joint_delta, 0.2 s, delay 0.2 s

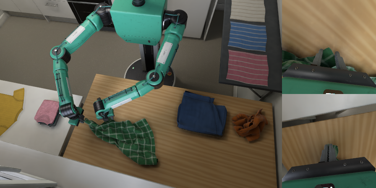R joints 85 31 -93 62 88 -83 -59, 753 -261 859, 1 0 -100, -100 -1 -1, 2. L joints 77 -7 -91 49 79 -82 83, 682 -110 794, 1 1 -100, -44 90 0, 38. Torso joints 588. Base. Camera 981 314 1984, -40 -19 -90, -24 97 -9

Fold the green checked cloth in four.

R500499500498500500499498 L498499499499499502500490 B500500500
